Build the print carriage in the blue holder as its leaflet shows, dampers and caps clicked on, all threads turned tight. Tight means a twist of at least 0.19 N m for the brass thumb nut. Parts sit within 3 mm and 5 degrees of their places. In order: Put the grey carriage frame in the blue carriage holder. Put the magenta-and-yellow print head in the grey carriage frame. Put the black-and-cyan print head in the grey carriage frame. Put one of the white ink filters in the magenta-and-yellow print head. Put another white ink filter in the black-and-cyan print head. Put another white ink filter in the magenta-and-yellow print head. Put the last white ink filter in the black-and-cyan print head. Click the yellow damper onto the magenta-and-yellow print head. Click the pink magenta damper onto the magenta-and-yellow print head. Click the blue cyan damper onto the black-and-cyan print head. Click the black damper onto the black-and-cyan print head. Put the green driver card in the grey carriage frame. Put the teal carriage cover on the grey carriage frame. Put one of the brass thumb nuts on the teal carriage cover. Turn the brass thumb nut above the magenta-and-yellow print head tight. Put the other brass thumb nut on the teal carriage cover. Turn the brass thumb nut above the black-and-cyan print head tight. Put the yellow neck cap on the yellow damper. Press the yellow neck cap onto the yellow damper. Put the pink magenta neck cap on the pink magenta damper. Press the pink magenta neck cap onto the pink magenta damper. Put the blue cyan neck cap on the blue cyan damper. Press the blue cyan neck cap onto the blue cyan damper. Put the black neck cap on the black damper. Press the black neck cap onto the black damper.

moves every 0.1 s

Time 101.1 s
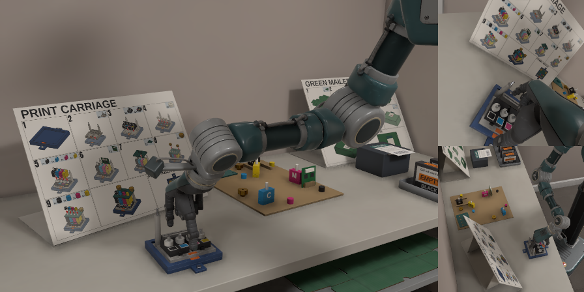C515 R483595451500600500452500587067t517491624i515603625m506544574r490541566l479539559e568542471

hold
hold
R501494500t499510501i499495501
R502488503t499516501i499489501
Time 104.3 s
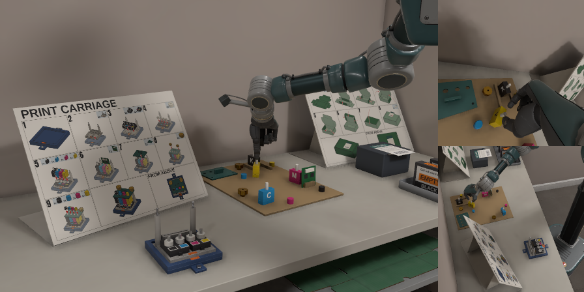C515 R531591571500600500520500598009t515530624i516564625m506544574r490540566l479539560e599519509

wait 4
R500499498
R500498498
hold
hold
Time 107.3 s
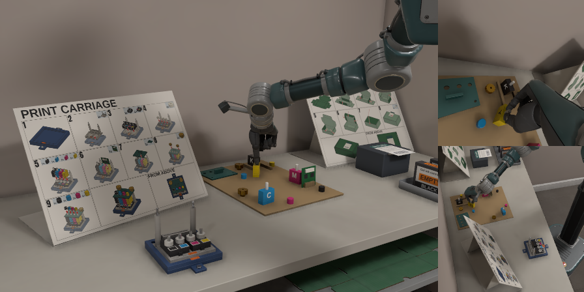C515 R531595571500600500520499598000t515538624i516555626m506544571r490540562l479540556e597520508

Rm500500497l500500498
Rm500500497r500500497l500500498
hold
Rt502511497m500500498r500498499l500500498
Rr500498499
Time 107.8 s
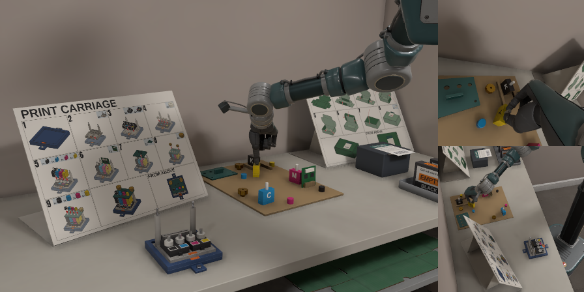C515 R531595571500600500520499598000t515537624i516555626m506544567r490539559l479539553e597520508

hold
Rt501512496
hold
hold
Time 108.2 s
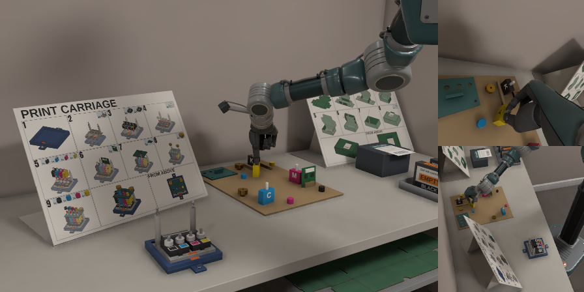C515 R531595571500600500520499598000t515537624i516555626m506544567r490538559l479539553e597520508

hold
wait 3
R500493498
R500486496500499500500
R497481485500498500500
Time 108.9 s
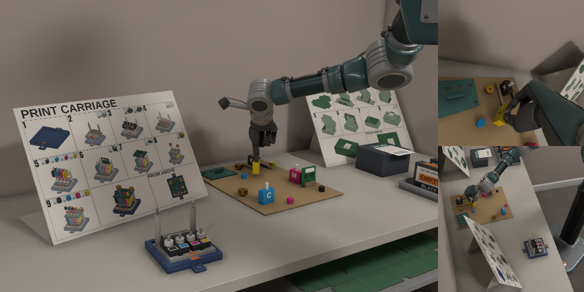C515 R531592570500600500519499598000t515537624i516555626m506544567r490538559l479539553e598519509

R493480472500497500500
R488481459500495500500
R485482452500493500500
R484485448500491500500e506501499
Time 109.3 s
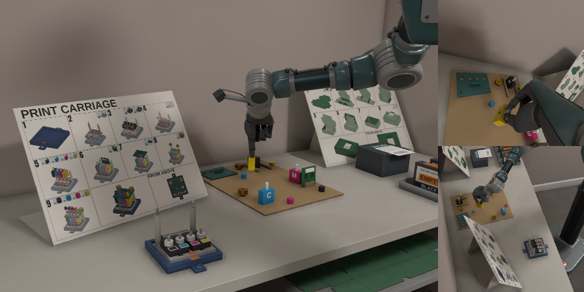C515 R525584553500600501510499599000t515537624i516555626m506544567r490538559l479539553e603519508

R484487447499490500500
R484488447499490500500
R484488446500490500500
R484488446500490500500
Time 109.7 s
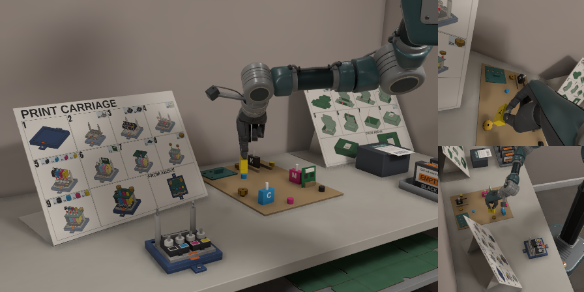C515 R518579531500600501496499600000t515537624i516555626m506544567r490538559l479539553e603521507

R484488447500490500500e490508494
R484489447499490500500e487508494
R484489447499491500500e485510492
R484489447500491500500
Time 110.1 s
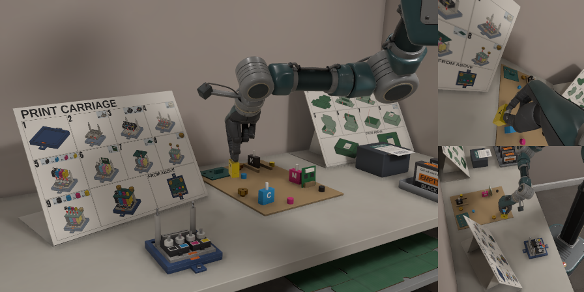C515 R510574509499600500482500598000t515537624i516555626m506544567r490538559l479539553e598525503

R484489447500490500500
R484489446500490500500
R484489447500490500500e476511486
R484490446500490500500e474510485
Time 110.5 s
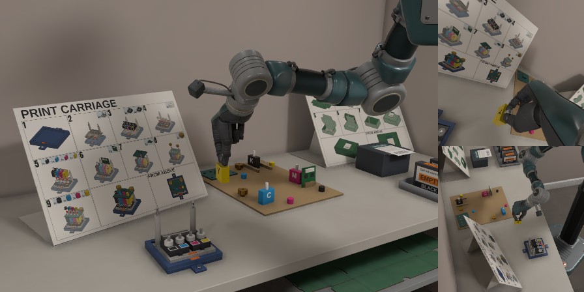C515 R503569487499600501468499595000t515537624i516555626m506544567r490538559l479539553e588531497

R484493447500490500500e473511482
R484498446499490500500e474512478
R484503447499491500500e475511477
R486511453500492500500
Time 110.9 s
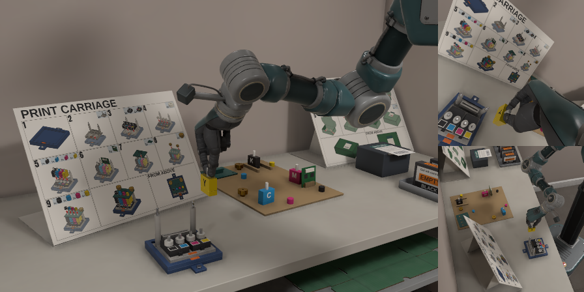C515 R495569464499600500455500589000t515537624i516555626m506544567r490538559l479539553e577536489

R489519462500493500500
R494524475500495500500
R497524487
R499518495
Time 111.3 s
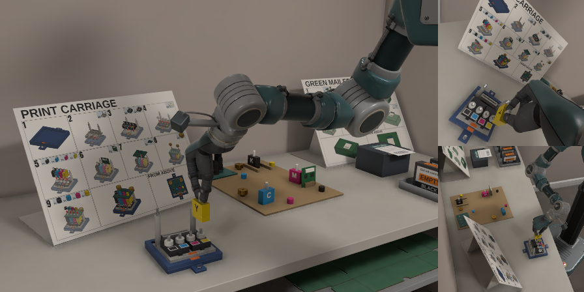C515 R492579456500600500450499587000t515537624i516555626m506544567r490538559l479539553e574539482

R500512497
hold
R501501499
hold
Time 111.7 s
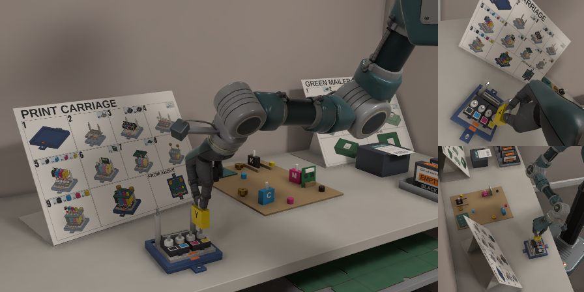C515 R492581456499600500450500587000t515537624i516555626m506544567r490538559l479539553e574540481

hold
R500503499
R501506500
R501505499
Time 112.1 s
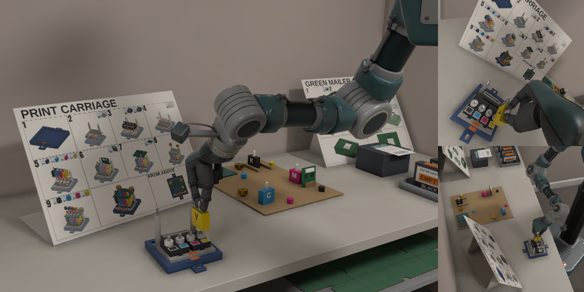C515 R493583456499600500450500587000t515537624i516555626m506544567r490538559l479539553e575540481

R501503499
R500503499
R500504499
R501505499
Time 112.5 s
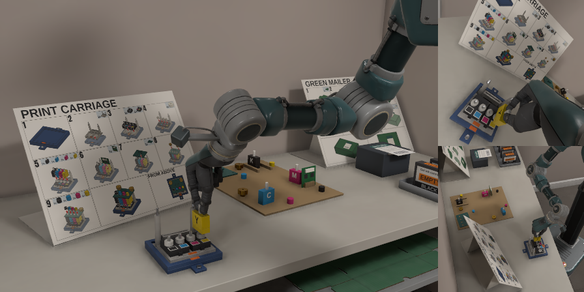C515 R492584456499600500450500587000t515537624i516555626m506544567r490538559l479539553e575540481

R501505498e500498502
R501503499
hold
hold
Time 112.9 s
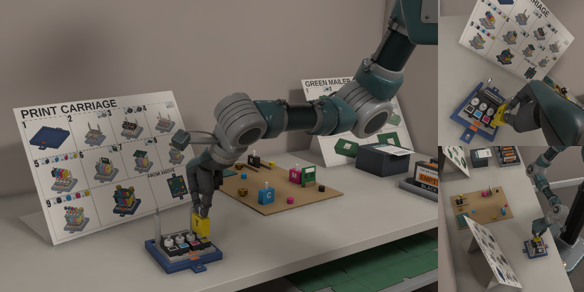C515 R493585456499600500450500587000t515537624i516555626m506544567r490538559l479539553e575540481

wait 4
R501501499
hold
hold
R500503499500501500500
R500507499
R501511499
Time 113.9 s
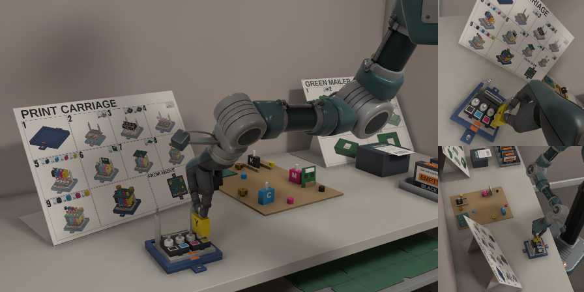C515 R492586456499600500451499587000t515537624i516555625m506544567r490538559l479539553e575540481

R502514499
R502514500
R502514500t501507498
Ri501493498
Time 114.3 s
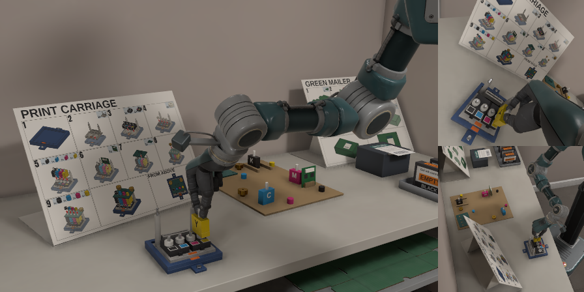C515 R492586456498600500451499587000t515537624i516555625m506544567r490538559l479539553e575540480

hold
hold
R504515500499501500500
R505517501497501502500
R505519501
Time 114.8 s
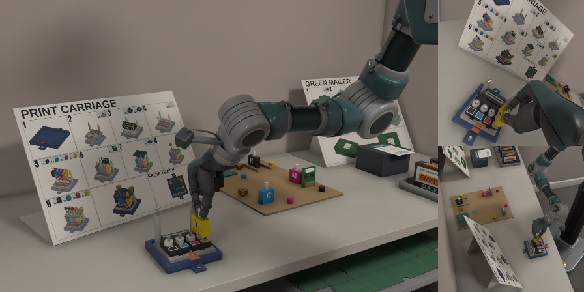C515 R492586456494600497451500587000t515537624i516554625m506544567r490538559l479539553e577540481

R504520501499500500500
R504521500
R504522500
R503522500t501505499
R503521500i501496499
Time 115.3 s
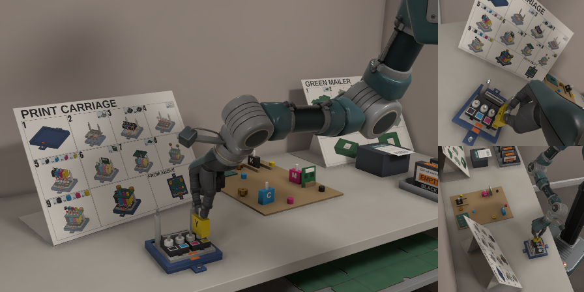C515 R493586456492600496451499587000t515536624i516554625m506544567r490538559l479539553e578540482

R502518499501500496500
R502513498502500495500
R501508498503500494500
R501502497503500494500
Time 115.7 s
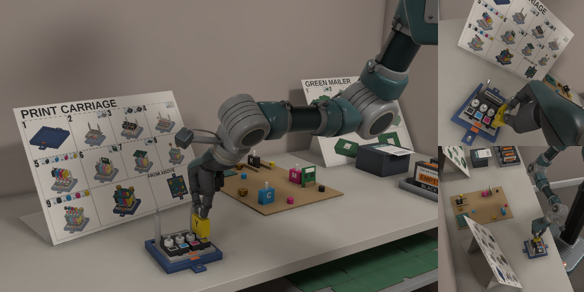C515 R493586456496600498451500587000t515536624i517554625m506544567r490538559l479539553e576540481

R501499497
R501497498i500497499
hold
hold
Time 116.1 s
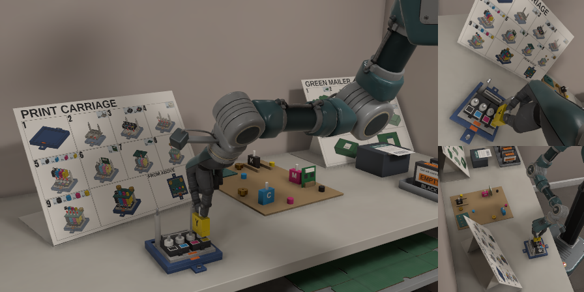C515 R493585456500600499451500587000t515536625i516556626m506544567r490538559l479539553e575541480

hold
R500499498
hold
R500498498
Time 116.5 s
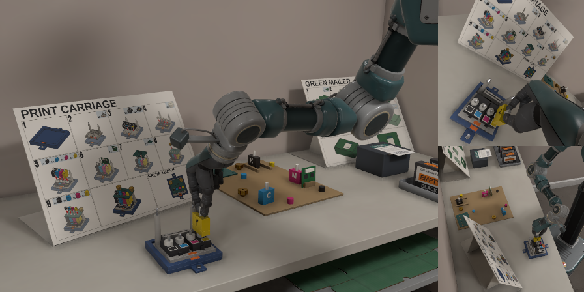C515 R493585456500600500451500587000t515537624i516556626m506544567r490538559l479539553e575540480

hold
R500498499
hold
hold
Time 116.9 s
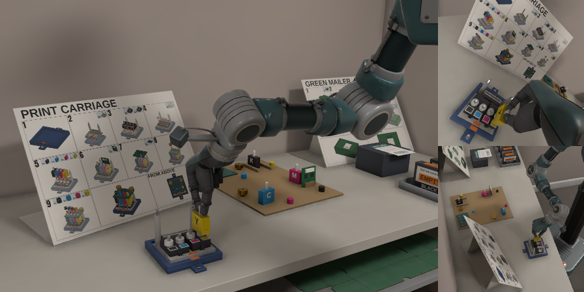C515 R493584456500600500451500587000t515537624i516556626m506544567r490538559l479539553e575540480

hold
R501502498501501500500
R501503498
R501503498
R501503499
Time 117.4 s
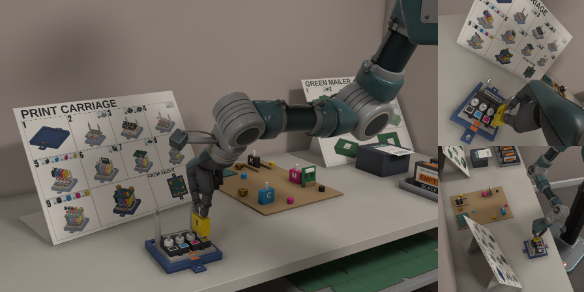C515 R493585456500600500452500588000t515537624i516556626m506544567r490538559l479539553e575541479

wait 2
Rt500504499i500497499
Rt500501500i500499500
Rt500499500i500501500
Rt500499500
Rt500498500i500502500
Rt500497500i499503500
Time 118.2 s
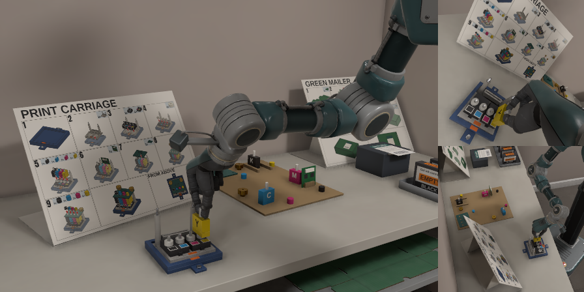C515 R493586456500600500452500588000t515535625i516557626m506544567r490538559l479539553e575541479

Rt500494500i499508500m500500501r500500501l500500501
Rt501492500i499510500m500499503r500500502l500500503
Rt500492500i499509500m500498504r500501505l500499503
Ri499506499m500499504r500501504l501499503
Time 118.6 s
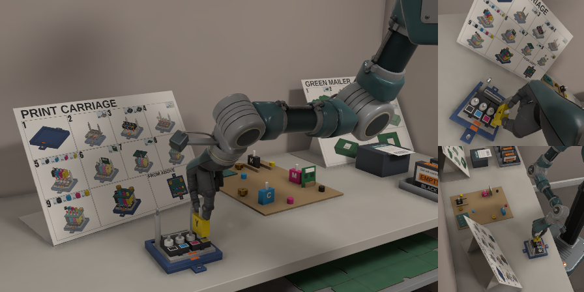C515 R493586456500600500452500588012t515527625i515565625m506542570r490538562l478539555e575541479

R500499499t500500499l501499503
R500494499t500503500m500500502r500501502e497497504
R501487500i500498501m500501502
R508484511i500497501l500500501
